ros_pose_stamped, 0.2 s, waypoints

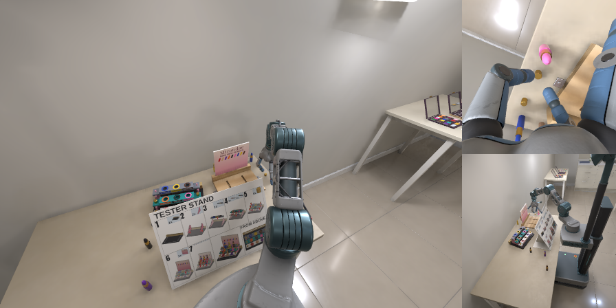R 579 -378 56, 0 1 -100, 37 93 0, 27, tips 0 -23 157, 124 0 138, 0 23 157, -124 0 138. Base. Camera 17 126 759, 70 -33 -63, -43 -90 0
pose: {position: {x: 0.5789, y: -0.3779, z: 0.0562}, orientation: {x: -0.189, y: -0.982, z: -0.003, w: 0.002}}
gripper: {position: 0.0274}
thumb: {thumb_x: 0.0000, thumb_y: -0.0231, thumb_z: 0.1572}
index: {index_x: 0.1237, index_y: 0.0000, index_z: 0.1384}
middle: {middle_x: 0.0000, middle_y: 0.0232, middle_z: 0.1572}
ring: {ring_x: -0.1240, ring_y: 0.0000, ring_z: 0.1379}
base: {forward: 0.0000, left: 0.0000, turn_left: 0.000}

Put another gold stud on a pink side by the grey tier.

pose: {position: {x: 0.5793, y: -0.3781, z: 0.0482}, orientation: {x: -0.184, y: -0.983, z: -0.003, w: 0.002}}
gripper: {position: 0.0271}
thumb: {thumb_x: 0.0000, thumb_y: -0.0226, thumb_z: 0.1570}
index: {index_x: 0.1234, index_y: 0.0000, index_z: 0.1386}
middle: {middle_x: 0.0000, middle_y: 0.0225, middle_z: 0.1570}
ring: {ring_x: -0.1243, ring_y: 0.0000, ring_z: 0.1376}
